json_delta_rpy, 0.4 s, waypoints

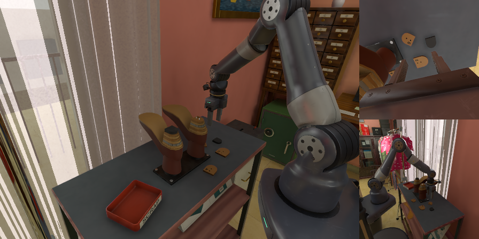R 329 -378 136, 0 0 -100, -55 -83 0, 59. Camera 351 488 570, 14 -88 -45, -98 -17 3

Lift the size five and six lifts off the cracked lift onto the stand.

{"arm": {"position": {"x": 52.2, "y": 85.1, "z": 94.8}, "rotation": {"roll": 0.2, "pitch": 0.0, "yaw": 0.0}}}
